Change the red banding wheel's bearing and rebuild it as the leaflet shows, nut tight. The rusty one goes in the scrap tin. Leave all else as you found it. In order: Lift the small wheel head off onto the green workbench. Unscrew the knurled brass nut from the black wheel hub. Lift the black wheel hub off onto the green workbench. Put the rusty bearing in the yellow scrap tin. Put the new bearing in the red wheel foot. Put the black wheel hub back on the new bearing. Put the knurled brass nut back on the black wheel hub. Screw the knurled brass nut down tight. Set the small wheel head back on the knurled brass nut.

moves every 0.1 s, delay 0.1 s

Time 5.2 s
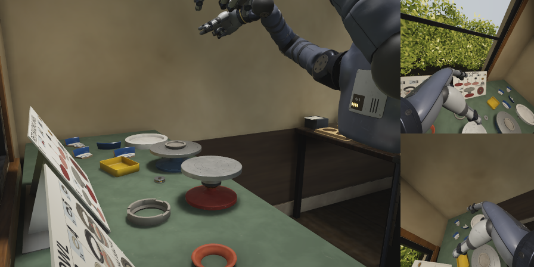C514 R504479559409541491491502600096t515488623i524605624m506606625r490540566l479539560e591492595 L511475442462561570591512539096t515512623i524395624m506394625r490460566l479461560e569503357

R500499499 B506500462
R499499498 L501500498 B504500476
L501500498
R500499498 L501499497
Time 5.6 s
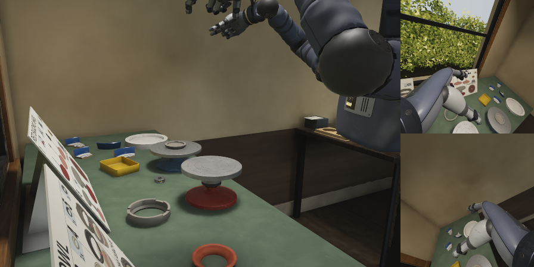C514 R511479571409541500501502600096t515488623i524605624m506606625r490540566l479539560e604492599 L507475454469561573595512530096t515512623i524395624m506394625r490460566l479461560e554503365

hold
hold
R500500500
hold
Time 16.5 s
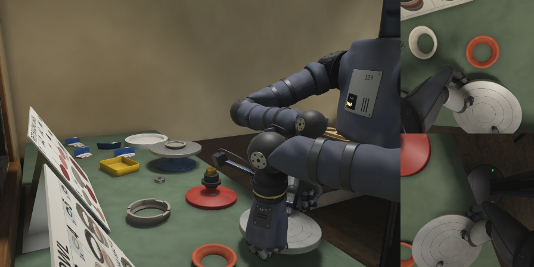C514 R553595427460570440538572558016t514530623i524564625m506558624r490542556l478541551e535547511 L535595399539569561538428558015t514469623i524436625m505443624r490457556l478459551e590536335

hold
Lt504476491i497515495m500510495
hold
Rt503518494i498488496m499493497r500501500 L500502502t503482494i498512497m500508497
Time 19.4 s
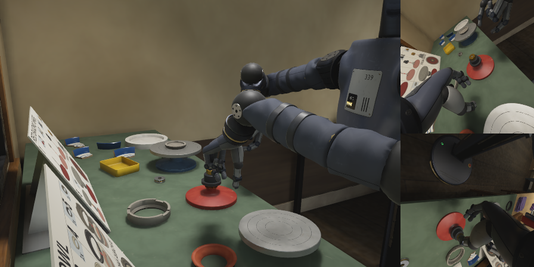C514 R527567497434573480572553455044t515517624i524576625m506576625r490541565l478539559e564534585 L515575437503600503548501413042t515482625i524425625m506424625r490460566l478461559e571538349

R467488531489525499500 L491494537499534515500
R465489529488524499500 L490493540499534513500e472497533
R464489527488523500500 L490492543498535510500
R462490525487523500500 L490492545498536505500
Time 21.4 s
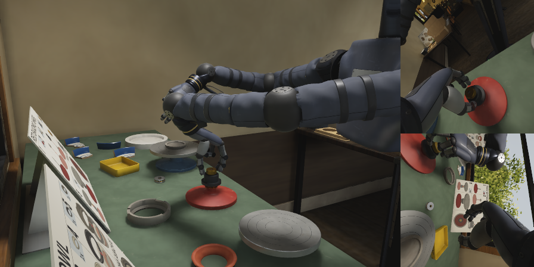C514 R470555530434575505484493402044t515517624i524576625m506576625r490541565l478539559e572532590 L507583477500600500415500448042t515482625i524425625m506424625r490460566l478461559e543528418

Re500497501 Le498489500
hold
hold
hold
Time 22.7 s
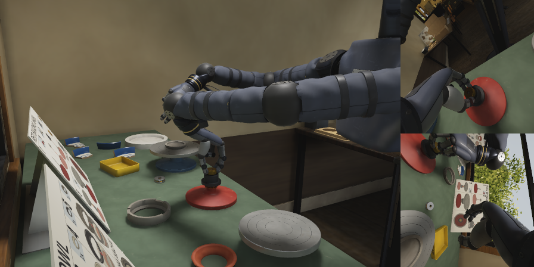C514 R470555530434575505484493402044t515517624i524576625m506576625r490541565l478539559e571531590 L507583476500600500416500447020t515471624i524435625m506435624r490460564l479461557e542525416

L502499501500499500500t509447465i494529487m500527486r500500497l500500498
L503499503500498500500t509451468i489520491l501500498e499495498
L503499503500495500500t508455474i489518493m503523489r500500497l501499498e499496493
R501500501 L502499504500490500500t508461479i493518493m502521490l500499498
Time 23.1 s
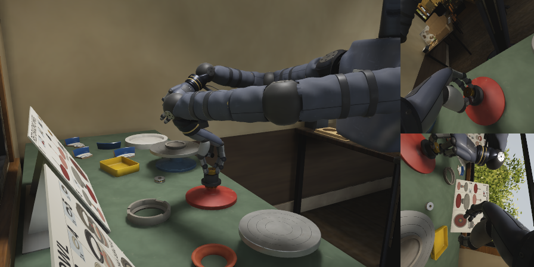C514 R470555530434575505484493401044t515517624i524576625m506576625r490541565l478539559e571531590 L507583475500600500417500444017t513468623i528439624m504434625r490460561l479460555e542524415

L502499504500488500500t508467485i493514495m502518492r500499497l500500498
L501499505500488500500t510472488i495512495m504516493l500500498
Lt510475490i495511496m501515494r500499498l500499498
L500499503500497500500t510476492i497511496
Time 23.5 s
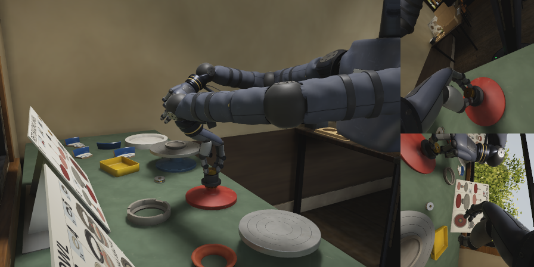C514 R470555530434575505484493401044t515517624i524576625m506576625r490541565l478539559e571531590 L507583476500600499426500432020t511471624i524436625m505435625r490459558l479460552e542524409

Lt510474491m501512495r499499499
L500499502t510468488i497514495m500515494l500499499
L500499502501499501500t510464485i497516494m499516493r499499499
L500499502501496501500t510462482i497517493m499517492r500498499
L500499502500493500500t511461482i497518493m499517492
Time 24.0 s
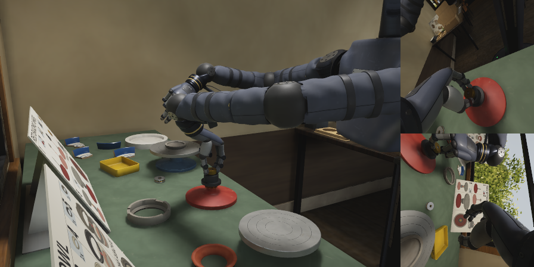C514 R470555530434575505484493402044t515517624i524576625m506576625r490541565l478539559e572531590 L507583476500600500427500432020t512472624i524437625m506436625r490458556l478458551e542524409

L499499502500491500500
L499499503500491500500
L499499502501494500500t513462482
Lt513463483i496517494
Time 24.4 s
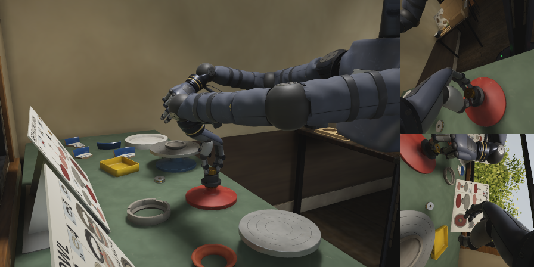C514 R470555530434575505484493402044t515517624i524576625m506576625r490541565l478539559e572531590 L507583476500600499434500425020t511471624i524437625m506436624r490457556l478458551e542525405

hold
Lt514464484i496516494m500516493
hold
L499499503500495501500t513465485i497516494
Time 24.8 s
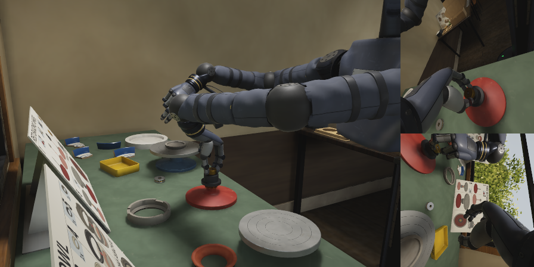C514 R470555530434575505484493402044t515517624i524576625m506576625r490541565l478539559e572531590 L507583476500600500435500424020t512471624i524436625m506436625r490457556l478458551e542525404

L499499502500492500500t513465485
L499499502500491500500m498515493
L500499502500491500500
hold
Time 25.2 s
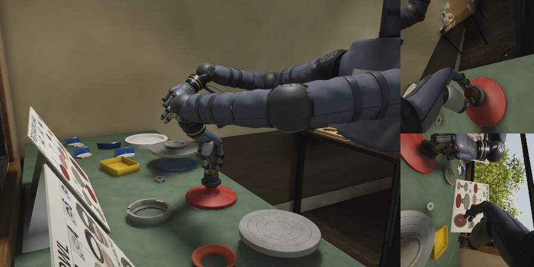C514 R470555530434575505484493401044t515517624i524576625m506576625r490541565l478539559e572531590 L507583476500600500442500419021t514472624i524436625m507436625r490457556l478458551e542525402

hold
hold
Lt502464484i498518493m501512494
Lt500472489i499514495m501508496
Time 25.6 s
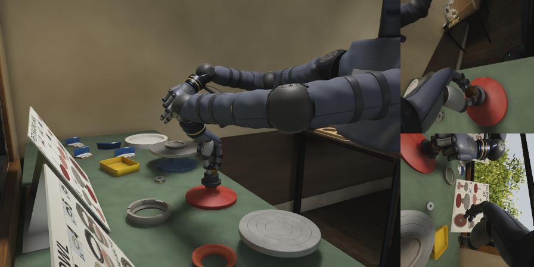C514 R470555530434575505484493402044t515517624i524576625m506576625r490541565l478539559e572531590 L507583477500600500446500416020t522472624i523435625m505439624r490457556l478458551e542525401

L502499500t500490498i500505499m500503499
Lt500501500i500499500m499499500
L503499499500501500500t500502500i499498500m499498500
L502500499500503500500t500503500i499497500m500497500
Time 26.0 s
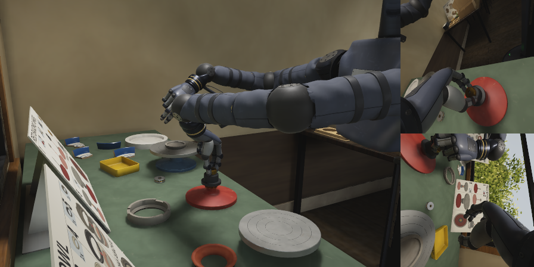C514 R470555530434575505484493402044t515517624i524576625m506576625r490541565l478539559e572531590 L507583477500600500446500416022t522473625i523434625m505438624r490457556l478458551e542525401

L501500499500509500500t500503500i499496500m500496500e500497508
L501500500500517500500t497506499i500495500m501492500r500502504l500502504
L500500500500532501500t495504500i501497500m501491501l500501503
L500500500500542500500t495502500i501498500m501495501r500502507l501502506
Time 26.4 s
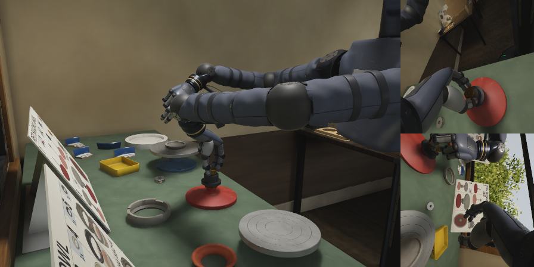C514 R470555530434575505484493402044t515517624i524576625m506576625r490541565l478539559e572531590 L507583476500600500435500424031t521477625i522430625m505433624r490457556l478458551e542524405

L500499501500530499500r500500504l500501503
L501499501t498499500r500500504l500500503
L501500499499502500500r500500502l500500502
L500500498r500500502
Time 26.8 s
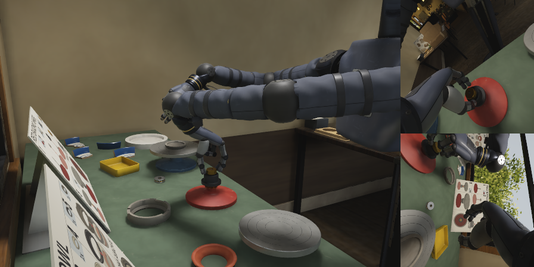C514 R470555531434575505484493402044t515517624i524576625m506576625r490541565l478539559e572531590 L507583477500600500410501456036t516479625i523428625m506428625r490459563l478460556e543525421

Lr500500502
Ll501500501
Lr500501501
Lr500501501
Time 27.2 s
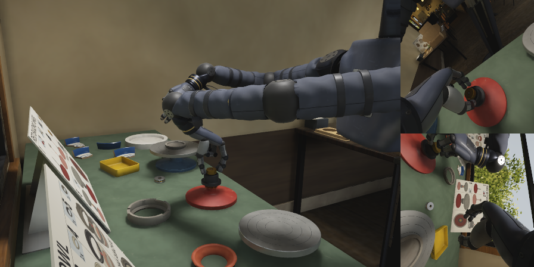C514 R470555530434575505484493402044t515517624i524576625m506576625r490541565l478539559e571531590 L507583477500600500410500457036t515479625i523428625m506428625r490459565l478460558e543524422

Lt500495500i500504500m500505500l500501501
hold
L500500500500499501500t500495500i500504500m500505500
Lt499498500i500504500m500505500
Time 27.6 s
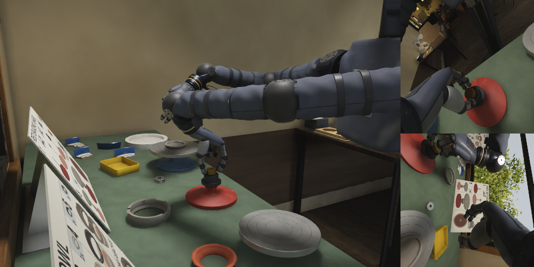C514 R470555530434575505484493402044t515517624i524576625m506576625r490541565l478539559e572531590 L507583476500600500410500456030t516476625i523431625m506431625r490460566l479461559e543524422

L500500500500499500500t499500500i500504500m501505500
L501500500500498500500i500504500m501505500
L500500500500491500500t500496499i500501500m500501499
L500500499500481500500t501488497i500502499m499503498r500499498l500499498
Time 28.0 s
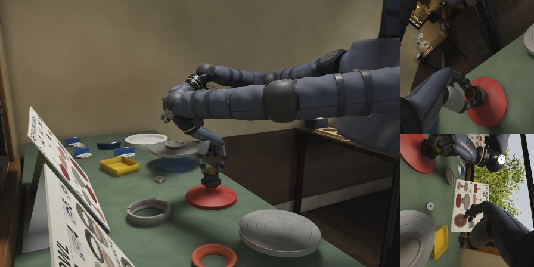C514 R470555530434575505484493402044t515517624i524576625m506576625r490541565l478539559e572531590 L507583477500600500411500455026t515476625i523435625m507436626r490460566l479461560e543524420

L500500499501469500500t502481495i499505498m499506497r500500497l501500497
L500500499501458500500t503481495i499507498l501499497e500500443
L501499499501451500500i499508498m500507498r500500497l501499497
L501499500500448500500r500500497
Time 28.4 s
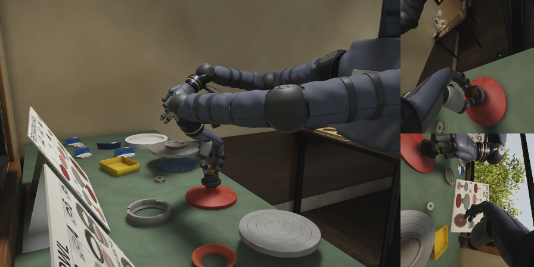C514 R470555530434575505484493401044t515517624i524576625m506576625r490541565l478539559e571531590 L507583476499600499438499421022t514472624i524434625m506436625r490460564l479461557e542525403

L501499500501452500500r500500497l500500498e506482458
L502499500501458500500m500507497r500500497l500500498e504470472
L501500501501462500500
L501500501501466501500t504484496r500499497l500499498e501460497
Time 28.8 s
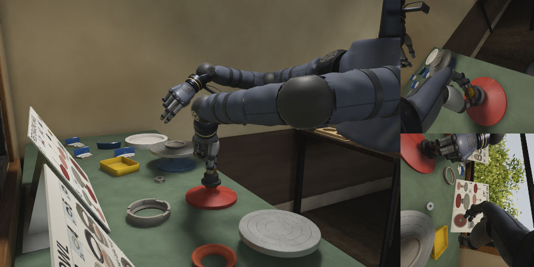C514 R470555530434575505484493402044t515517624i524576625m506576625r490541565l478539559e572531590 L507583476500600499504499400022t514472624i524435625m506436625r490460560l479460554e544518386

L502499501500470501500e501464502
L502500501500472500500e500483504
L502500501500472499500t505483495r500499498l500499498e500503499
L502500501500467500500e499526498
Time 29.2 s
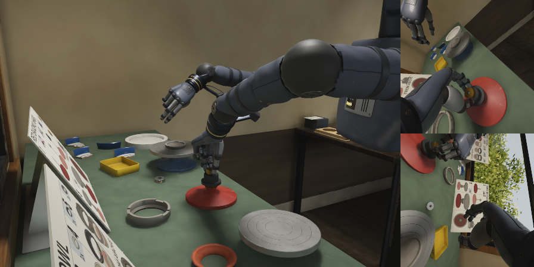C514 R470555530434575505484493402044t515517624i524576625m506576625r490541565l478539559e571531590 L507583476500600500548500412022t513473624i524435625m506436625r490459558l479459552e545506385

Re500500500 L501500501500461501500e499541501
L501500501500455501500t506483495r499499499
L501500502500451500500
L501499502500449501500
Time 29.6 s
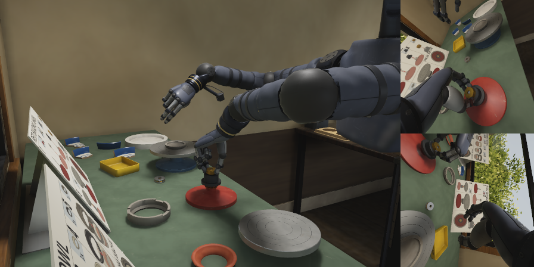C514 R470555530434575505484493401044t515517624i524576625m506576625r490541565l478539559e571531590 L507583476500600500587500451022t514472624i524434625m506436625r490458556l478458551e544518386

L500499502499448501500
L500499503499448500500
L500499502499448500500e501523549
L499500502499448500500e504519548
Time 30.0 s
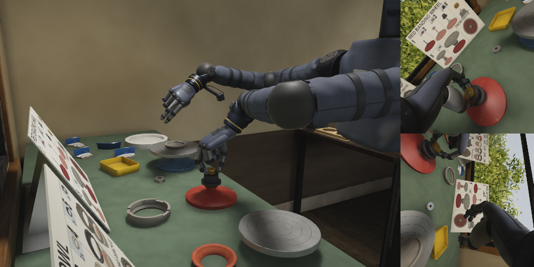C514 R470555530434575505484493402044t515517624i524576625m506576625r490541565l478539559e571531590 L507583476500600501597500525022t515472624i524435625m506436625r490458556l478458551e542524402

L499500502499448500500
L499499502499448500500e506501548
L499500501499448500500e505483546
L499499501499459501500t506484495i498509497r500499500e505481534
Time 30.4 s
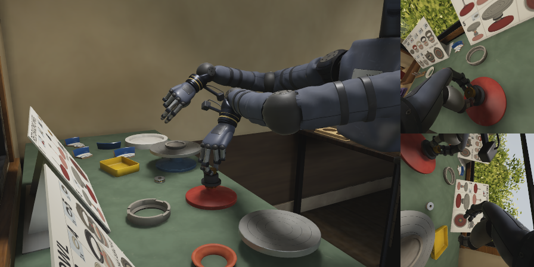C514 R470555530434574506484493402044t515517624i524576625m506576625r490541565l478539559e572531590 L507583476500600501552499585022t515472624i524435625m506436625r490458556l478458551e544530421

L499499501499479501500
hold
L499499500
hold
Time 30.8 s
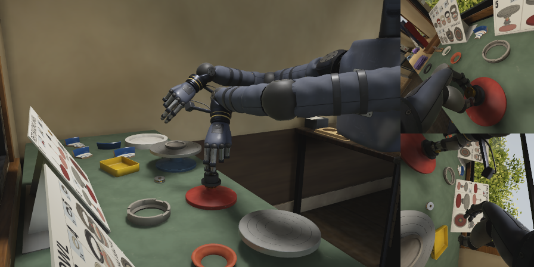C514 R470555530434575505484493402044t515517624i524576625m506576625r490541565l478539559e572531590 L508583476499600500517500598022t516472624i523434625m506436625r490457556l478458551e545525430

L499499500500501500500t502492498i499505499m500504499
L499499500500502500500t499500500i500501500m500499500
L499499500500507500500t500501500i500499500m500498500
L499500500500514500500t500503500i500497500m500497500
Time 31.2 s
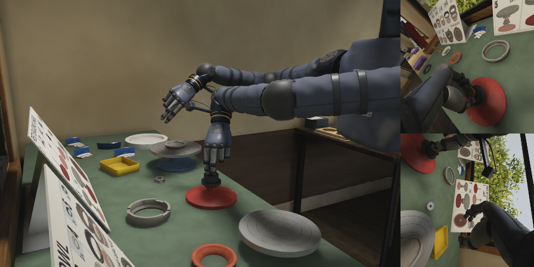C514 R470555530434575505484493402044t515517624i524576625m506576625r490541565l478539559e572531590 L508583476499600500519500598023t516473624i523434625m506435625r490457556l478458551e545525430

L499500500500526500500t500503500i500496500m500497500e494489482
L499500500499540499500t500504500i500495500m500495500r500501502l500501501e493491471
L500500499499549499500i500497500m500495500r500503503l501502505e494504460
L501500499500552500500r500501505l500501504e497516453
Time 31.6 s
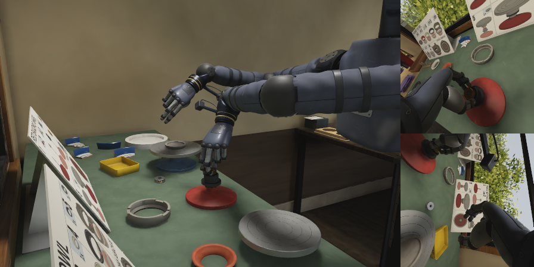C514 R470555530434575505484493402044t515517624i524576625m506576625r490541565l478539559e572531590 L507583477500600500554500584031t515476624i523429625m506431625r490457556l478458551e543522422

L501499499501552500500r500501503l501502504e500515450
L500499500500551500500t500501500r500500502l500501504e502509452
L500500500500552500500r500499504l501501504
L500500500500552500500r500499504
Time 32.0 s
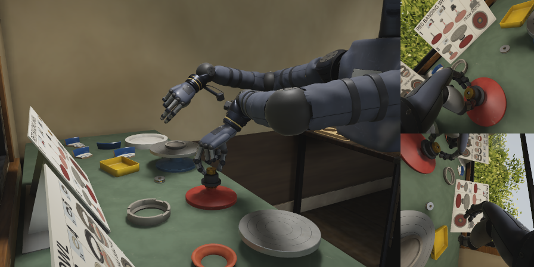C514 R470555530434575505484493402044t515517624i524576625m506576625r490541565l478539559e572531590 L507583476500600500597500522035t515478624i523428625m506427625r490459561l479461556e543527402

L500500499500551500500e507492458
L500501499501550500500r500500502l500500501
L500500499501548499500r500501501
L499500500501543499500e503489485
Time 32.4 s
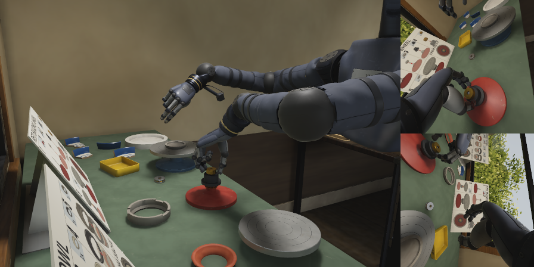C514 R470555530434575505484493402044t515517624i524576625m506576625r490541565l478539559e572531590 L507583476499600499585500448036t515478624i523428625m506427625r490458565l479461559e545525385

L498499500501538500500r500501501
L499499500501536500500
L499499500500536499500
L499500500500536499500
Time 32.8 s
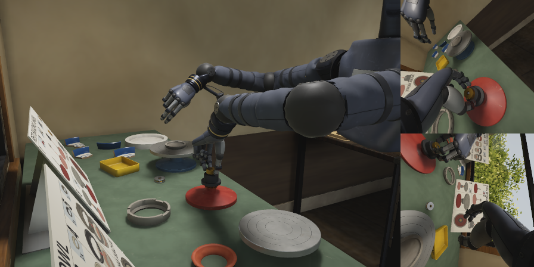C514 R470555530434575505484493402044t515517624i524576625m506576625r490541565l478539559e572531590 L507583476499600499541500409036t515479624i523428625m506427625r490460566l478461559e546522381

L499500500500538500500e497514517
L500501500500542500500
L500500501500545500500
L500500501500548500500e492503548
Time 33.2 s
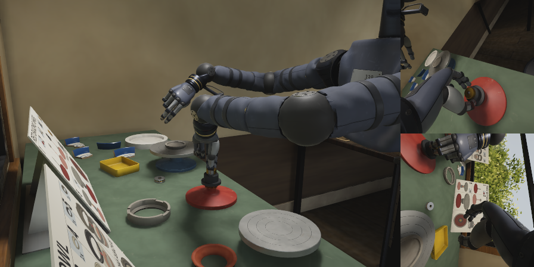C514 R470555530434575505484493402044t515517624i524576625m506576625r490541565l478539559e572531590 L507583476500600499485499401036t515479624i523428625m506427625r490460566l479461559e545528388

L500500500500551500500
L500500500500553500500
L501499500499545500500
L501499500499525501500
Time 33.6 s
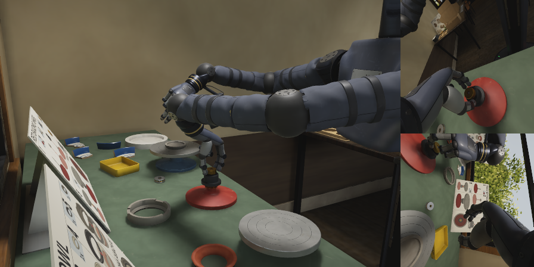C514 R470555530434575506484493402044t515517624i524576625m506576625r490541565l478539559e572531590 L507583476500600501422501437036t515479624i523428625m506427625r490460566l479461559e543528411

hold
hold
L499500499
hold
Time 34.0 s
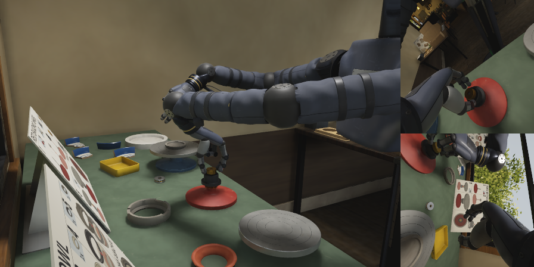C514 R470555530434575505484493402044t515517624i524576625m506576625r490541565l478539559e572531590 L507583476500600501410500456036t515479624i523428625m506427625r490460566l479461559e543527420

hold
hold
Lt500498500i500502500m501502500
L500500499500499500500t500496500i500505500m501505500
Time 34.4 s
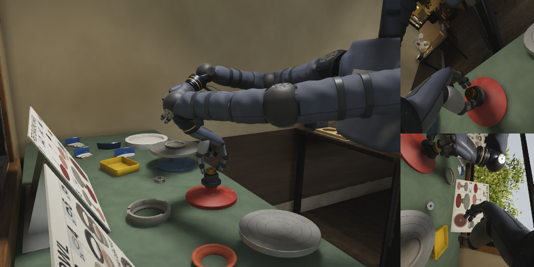C514 R470555530434575505484493402044t515517624i524576625m506576625r490541565l478539559e572531590 L507583477499600500410500455036t515479624i523428625m506427625r490460566l479461559e543527420

hold
Lt500496500i500505500m500505500
L500500500500498500500t500497500i500505500m500505500
L500500500500495500500t500497500i500505500m500505500
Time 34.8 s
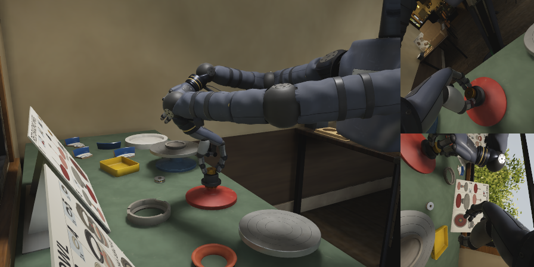C514 R470555530434575505484493402044t515517624i524576625m506576625r490541565l478539559e572531590 L507583476499600500411500455027t515475624i523433625m507432625r490460566l479461559e543527420

L500499499500487500500t500502500i500500499m500505500e497500481
L500500499500476500500t500499500i500502500m500501500
L500500499500461500500t501492498i499505498m499503498r500500499l500500499
L499500499500450500500t501484496i499508498m499506497r500500497l501500497e504505438
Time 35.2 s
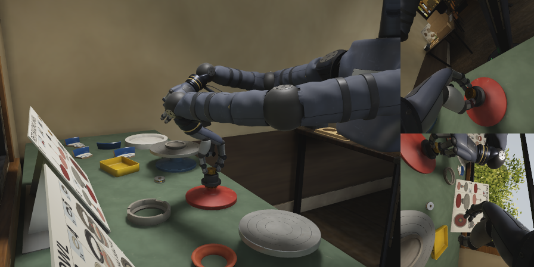C514 R470555530434575505484493402044t515517624i524576625m506576625r490541565l478539559e572531590 L507583477499600499421499438026t515476624i524434625m507435626r490460566l479461559e543527412

L500499498501446500500t502481495i499509497m499508496
L500499499501447500500r500500497e507487449
L500499500501453500500t503484496i498509498m500508497r500500497l501499497e504476465
L500499500501461501500
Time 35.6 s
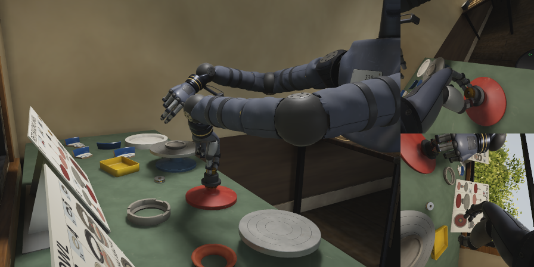C514 R470555530434575505484493401044t515517624i524576625m506576625r490541565l478539559e572531590 L507583476500600499485499401022t514472624i524436625m506436625r490460563l479461557e544527389

L500499500501465501500r500500497
L501499500501467500500r500500497l500500498e501483493
L501499500501467500500t503487497i499508498m500506498l500500498e501493496
L501499500500466500500t504486496r500499497l500500498
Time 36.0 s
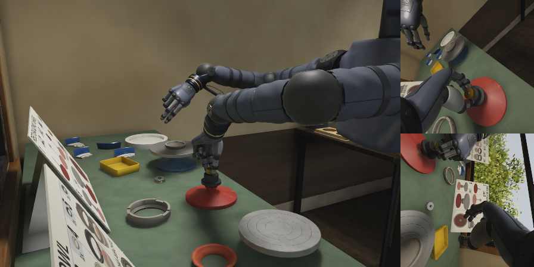C514 R470555530434575505484493402044t515517624i524576625m506576625r490541565l478539559e571531590 L507583476500600499539499408022t514473624i524436626m506436625r490460560l479460554e545517382

L501500500500464500500t504484496i499509497m500508497l500499498
L501500501500459500500i498510497
L501499501500454500500r499499499
L500499501500450500500l500499499e493508532
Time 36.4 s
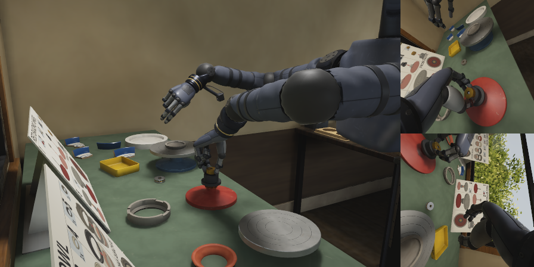C514 R470555530434575505484493402044t515517624i524576625m506576625r490541565l478539559e571531590 L507583476500600500581500441022t514472624i524436625m506436625r490459557l479459551e545518384

L500499501500446500500
L500499501499444500500r500498499e494507549
L500499501499444500500
L500499501499444500500
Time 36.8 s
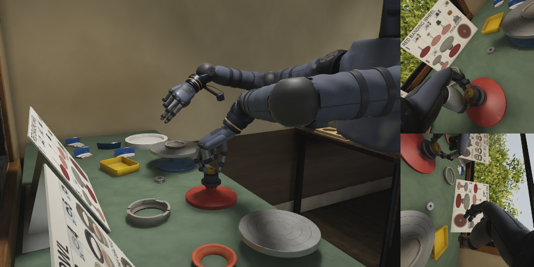C514 R470555530434575505484493402044t515517624i524576625m506576625r490541565l478539559e571531590 L507583476500600501599500514022t514473624i523436625m506436625r490458556l478458551e542521400

L501499501499446500500
L501499501499464500500e504507533
L501499501499486499500
hold
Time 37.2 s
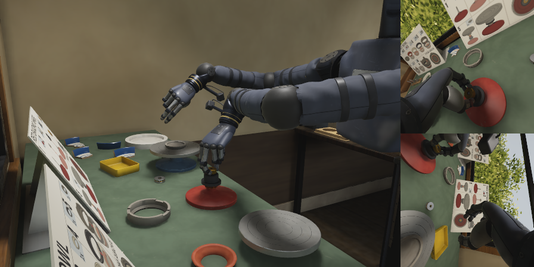C514 R470555530434575505484493402044t515517624i524576625m506576625r490541565l478539559e571531590 L507583476499600501566500575022t514473624i523436625m506436625r490457556l478458550e543527417

Lt506483495
Lt504487497i499507498m500506498
L500499501500501500500t501495499i500503499m500502499
L500499501500503500500t499501500i500499500m500499500
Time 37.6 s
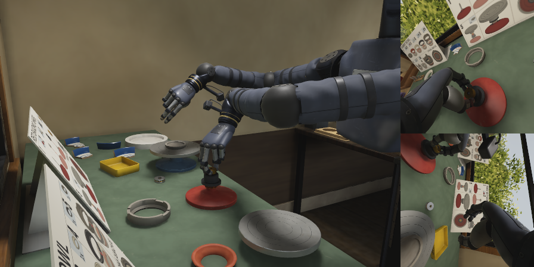C514 R470555530434575505484493402044t515517624i524576625m506576625r490541565l478539559e571531590 L507583476500600500564500577022t514473624i523436626m506436625r490457556l478458550e543527418

L500499500500510500500t499502500i500498500m500498500
L500500500499518499500t500503500i500497500m500497500
L501501500499532499500t500504500i500496500m500497500
L501500500500545500500t501506500i500494500m500494500r500501502l500501501e499501459
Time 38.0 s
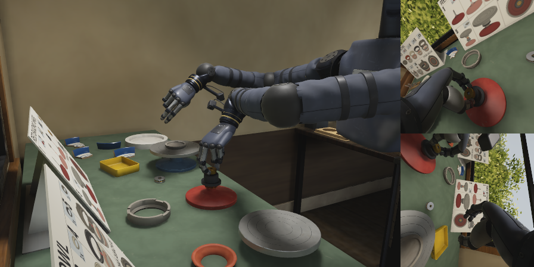C514 R470555530434575505484493402044t515517624i524576625m506576625r490541565l478539559e572531590 L507582476500600500575500566027t514475624i524434626m506433626r490457556l478458550e542526415

L500499499501552500500t501503500r500502506l500502505
L500500498500553500500t501501500m500497500r500502504l500502504
L501500499500553500500r500502507l501501506e505490454
L501500500500553499500
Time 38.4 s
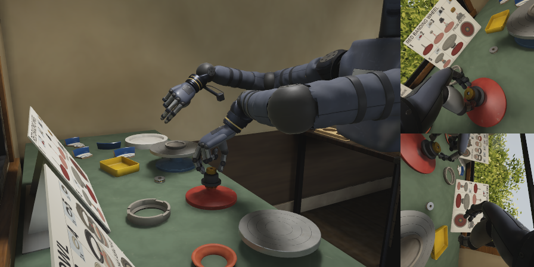C514 R470555530434575505484493402044t515517624i524576625m506576625r490541565l478539559e572531590 L507583476500600500600500500037t514480624i524428626m506428626r490459560l478460554e543524396

L500500500500550499500r500501505l501500504
L500500499501546499500r500500502l500500502e505489478
L500500499501542499500
L499499499501538500500l500500501
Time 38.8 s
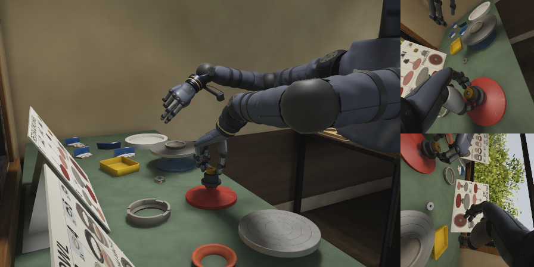C514 R470555530434575505484493402044t515517624i524576625m506576625r490541565l478539559e572531590 L508583476500600499574499432036t515479624i524428626m506428626r490460566l479461559e545520383

L499499500501535500500
L499500500501534500500
L499500500501536499500
L500500500500537499500e498515515
